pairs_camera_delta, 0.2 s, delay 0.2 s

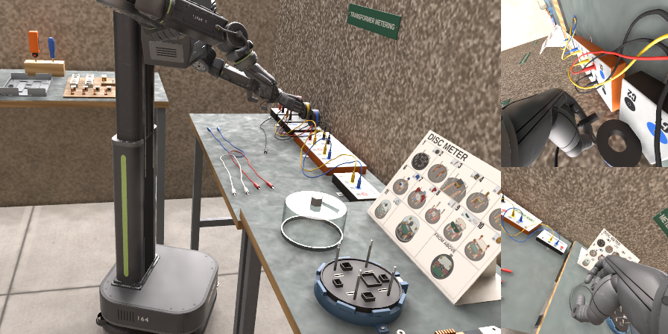R 32 -175 1341, -8 91 40, 100 7 5, 12, tips 14 22 91, 14 57 92, 5 37 62, -8 34 55, -18 33 50. L 229 -245 2131, 82 31 47, -36 -37 86, 2, tips 16 -28 90, 15 -46 92, 5 -38 52, -8 -36 47, -18 -35 43. Base. Camera 731, 8 -91 -40

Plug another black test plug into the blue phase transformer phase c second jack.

R: position x=+0 y=+0 z=+0 grip=-1 thumb thumb_x=+0 thumb_y=-1 thumb_z=+0 index index_x=+1 index_y=+0 index_z=+0 middle middle_x=+0 middle_y=+0 middle_z=+0 ring ring_x=+0 ring_y=+0 ring_z=+0 little little_x=+0 little_y=+0 little_z=+0 | L: position x=-2 y=+28 z=+13 rotation rx=+0.4 ry=+1.2 rz=-0.6 grip=-2 thumb thumb_x=+0 thumb_y=-9 thumb_z=-4 index index_x=+2 index_y=+8 index_z=-5 middle middle_x=+0 middle_y=+0 middle_z=+0 ring ring_x=+0 ring_y=+0 ring_z=+0 little little_x=+0 little_y=+0 little_z=+0 | base forward=+0 left=+0 turn_left=+0.0
